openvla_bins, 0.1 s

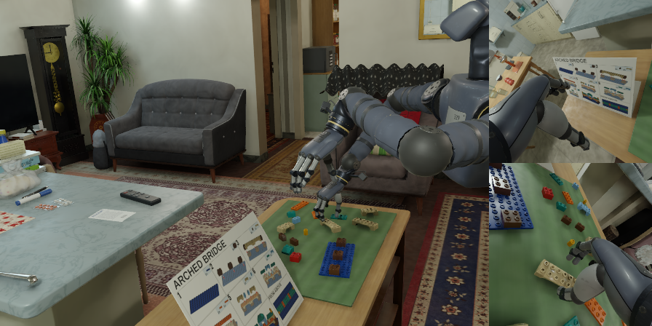R 327 205 1803, 2 97 26, -91 12 -40, 53, tips 15 13 124, 23 81 125, 6 80 125, -10 40 66, -22 39 60. L 178 48 1182, 6 96 29, 92 -16 34, 96, tips 15 12 123, 21 -106 124, 4 -106 125, -13 -107 122, -28 -104 102. Base. Camera 792, -6 -96 -29

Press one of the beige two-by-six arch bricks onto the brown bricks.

128 128 128 128 128 128 140 128 128 128 128 128 128 128 128 128 128 128 128 128 128 128 128 128 128 128 128 128 255 128 128 128 128 128 128 128 128 128 128 128 128 128 128 128 128 128 128
